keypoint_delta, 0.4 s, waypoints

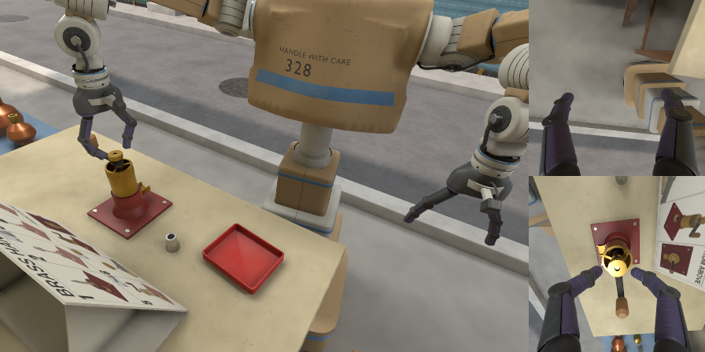R -316 376 561, 1 100 0, -63 0 -77, 42, tips 0 -30 146, 0 29 147. L 392 413 396, 0 100 0, -94 0 33, 126, tips 0 75 146, 0 -74 147. Base. Camera 1368, 4 61 79, 100 -6 0

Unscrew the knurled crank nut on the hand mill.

R500509500514501494488501507t500500500i500500500 L500500500500500500500500500 B500500500
